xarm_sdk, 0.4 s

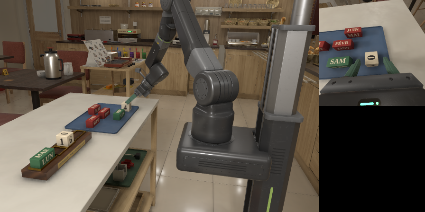R 492 -395 65, 71 0 -71, 0 -100 0, 68. Base. Camera 86 878 464, 18 -93 -31, -98 -20 2
arm.set_servo_cartesian([491.7, -394.7, 65.4, -179.8, -45.1, -0.1])
arm.set_gripper_position(529)
base.move(0.0, 0.0, 0.0)

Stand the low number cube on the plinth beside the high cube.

arm.set_servo_cartesian([507.3, -392.7, 32.7, -179.7, -45.0, 0.4])
base.move(0.0, -0.2, 0.0)
